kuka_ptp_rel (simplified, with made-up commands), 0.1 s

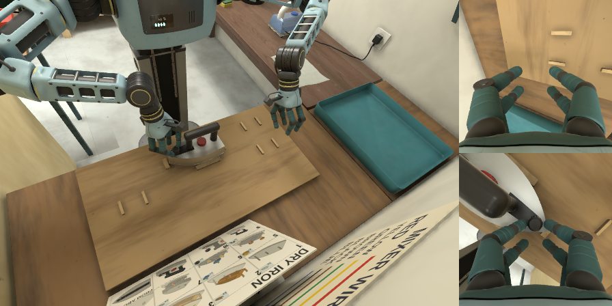R joints 74 60 -95 131 -118 69 -54, 390 -145 886, 21 16 -96, 63 -78 0, 25, tips 18 -21 131, 19 20 131, -19 20 131, -19 -20 131. L joints 89 63 -100 119 -119 67 -116, 503 230 935, 43 0 -90, -90 0 -43, 40, tips 19 28 131, 19 -28 131, -19 -28 131, -19 28 131. Torso joints 710. Base. Camera 803 -249 1507, -42 36 -83, 49 86 13

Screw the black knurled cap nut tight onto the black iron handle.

R: PTP_REL {A1 1.16, A2 -2.09, A3 -0.16, A4 -3.04, A5 3.63, A6 2.25, A7 -12.78}
R: GRIP(25.3)
L: GRIP(40.4)
